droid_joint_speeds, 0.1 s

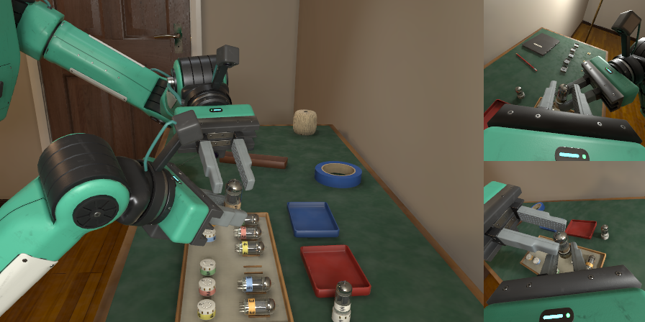R joints 11 18 3 123 -125 78 -12, 575 -202 161, 62 63 -46, 62 -76 -21, 24. L joints 57 11 -64 99 -125 48 5, 579 -199 203, 28 -84 -46, -94 -33 3, 31. Torso joints 630. Camera 601 -705 425, -2 93 -36, 100 2 1

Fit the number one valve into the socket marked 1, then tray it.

[0.00, -0.01, -0.01, 0.00, -0.01, 0.00, 0.00, 1.00, 0.05, 0.18, 0.10, 0.29, 0.03, 0.21, 0.17, 0.72, 0.000]
